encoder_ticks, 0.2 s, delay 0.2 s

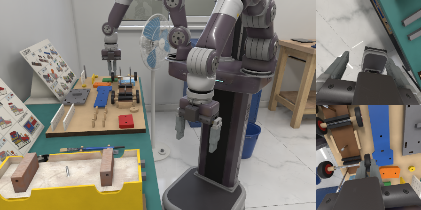R joints 61 12 35 102 1 31 -107, 229 -487 135, 1 1 -100, 70 -71 0, 13. L joints 0 40 13 83 0 44 0, 523 184 125, 0 0 -100, 0 -100 0, 94. Torso joints 707. Base. Camera 1049 458 483, -72 -57 -40, -62 79 1
2742,2179,2441,3214,2064,2405,830,13,2042,2506,2191,2995,2049,2548,2053,94,707,0,0,2048

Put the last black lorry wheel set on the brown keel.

2767,2229,2476,3198,2053,2335,815,7,2043,2506,2191,2996,2048,2547,2053,94,707,0,0,2048
